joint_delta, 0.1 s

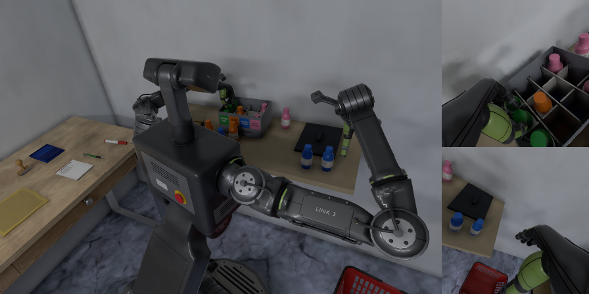R joints 130 85 -90 126 -88 92 -139, 364 -339 263, 1 0 -100, 100 0 1, 96, tips 15 -12 123, 21 106 124, 4 106 125, -13 107 122, -28 104 102. L joints 63 61 -48 98 69 -73 37, 550 309 115, -1 -23 -97, -100 -3 2, 17, tips 16 -24 124, 16 -66 126, 6 -45 63, -10 -43 56, -22 -42 51. Torso joints 407. Base. Camera -358 -537 797, 55 58 -60, 66 -74 -10

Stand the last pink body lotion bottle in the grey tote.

R499500500499500499499500t500500500 L544458499483489455515509t499507500i499492500m500501505r500500503l500500503 B500500500
